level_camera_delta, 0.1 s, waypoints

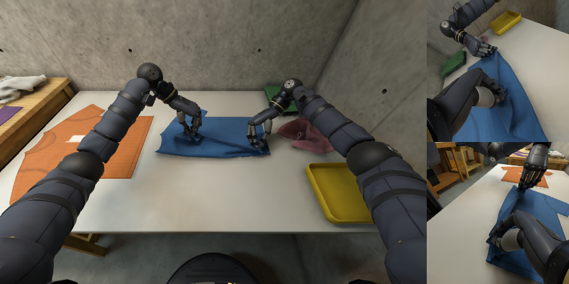R 165 460 392, 0 83 -56, -100 0 0, 0, tips 15 37 125, 22 52 126, 5 52 126, -12 47 122, -28 49 109. L -82 429 428, 0 99 -12, -100 0 1, 0, tips 15 -39 125, 21 -54 126, 3 -50 126, -12 -47 122, -28 -49 109. Base. Head 0 49. Camera 511, 0 75 66, 100 0 0

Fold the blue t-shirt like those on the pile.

R501508513492500499500t505539479i497479489m500489494r500501500l500500500 L498528531498503500501t505461478i498523489m502512493r500499500l500500500 B500500499 E501500
